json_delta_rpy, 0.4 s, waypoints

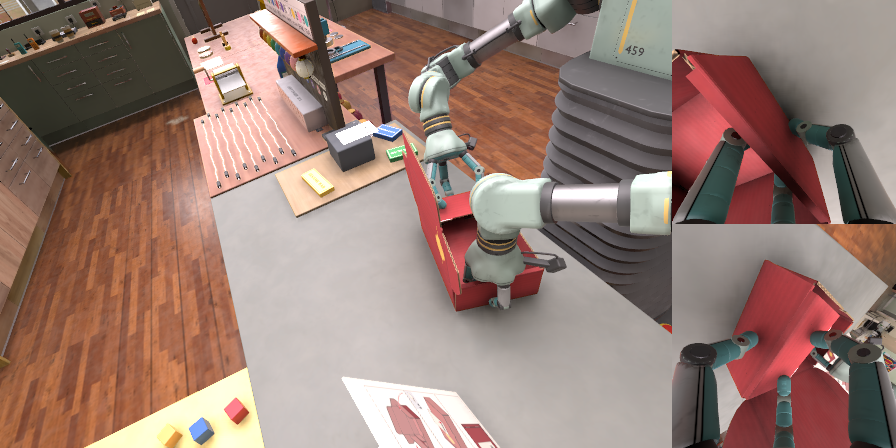R 488 -81 83, 20 66 -72, 21 69 69, 68, tips 0 -42 147, 36 21 147, -36 21 147. L 561 119 20, 0 0 -100, 30 95 0, 3, tips 0 14 145, 6 -5 143, -4 -5 143. Base. Camera 864 428 650, -14 -72 -68, -89 39 -23

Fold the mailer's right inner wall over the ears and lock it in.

{"right": {"position": {"x": 3.7, "y": 4.4, "z": -16.1}, "rotation": {"roll": -19.2, "pitch": 5.8, "yaw": -1.0}, "grip": 0.13, "thumb": {"thumb_x": 0.0, "thumb_y": 19.9, "thumb_z": -5.1}, "index": {"index_x": -25.1, "index_y": -15.0, "index_z": -8.2}, "middle": {"middle_x": 25.2, "middle_y": -15.0, "middle_z": -8.2}}, "left": {"position": {"x": -0.2, "y": 0.0, "z": -1.1}, "rotation": {"roll": 0.0, "pitch": 0.1, "yaw": 0.0}, "grip": 0.20, "thumb": {"thumb_x": 0.0, "thumb_y": -29.1, "thumb_z": -19.6}, "index": {"index_x": -27.8, "index_y": 17.6, "index_z": -26.5}, "middle": {"middle_x": 28.6, "middle_y": 19.0, "middle_z": -28.4}}, "base": {"forward": 0.0, "left": -0.1, "turn_left": 0.0}}
